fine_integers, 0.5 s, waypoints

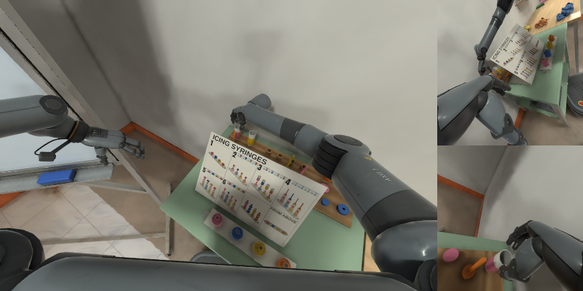R 744 -66 118, 0 0 -100, 86 50 0, 45, tips 17 16 124, 26 78 124, 6 77 125, -13 40 67. L 419 349 254, 0 0 -100, -34 94 0, 96, tips 17 12 122, 29 -106 123, 6 -107 125, -13 -40 66. Base. Camera 125 4 723, 61 3 -79, 5 -100 0
74430,-6572,11815,15628,27235,17,4523,1667,1575,12352,2634,7758,12438,560,7739,12453,-1308,4011,6727,41933,34920,25360,-5470,30928,-46,9600,1679,1248,12188,2904,-10579,12347,560,-10710,12468,-1309,-4003,6639,0,0,0

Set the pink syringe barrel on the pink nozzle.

74444,-6604,9581,15518,27298,-46,3576,1668,2104,12353,2633,7340,12438,560,7204,12453,-1310,4008,6734,41912,34889,25381,-5392,30947,-36,9600,1687,1276,12236,2890,-10617,12388,560,-10728,12465,-1332,-4029,6598,-21,0,-5
